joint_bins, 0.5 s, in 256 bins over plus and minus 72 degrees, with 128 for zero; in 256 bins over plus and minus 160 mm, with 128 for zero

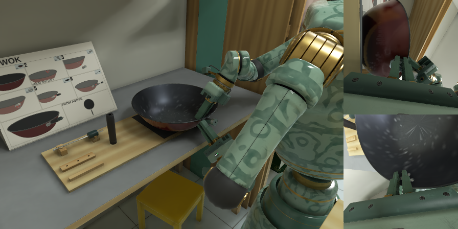R joints 58 -4 -76 109 67 -115 -45, 370 157 98, 35 39 -85, 0 -91 -42, 9. L joints 28 45 -95 103 31 115 0, 351 171 76, 81 -19 56, -53 17 83, 8. Torso joints 287. Base. Camera 24 830 537, 49 -71 -50, -82 -57 1

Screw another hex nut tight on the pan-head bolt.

128 128 128 128 128 128 128 15 132 128 124 127 128 131 139 53 128 128 128 128
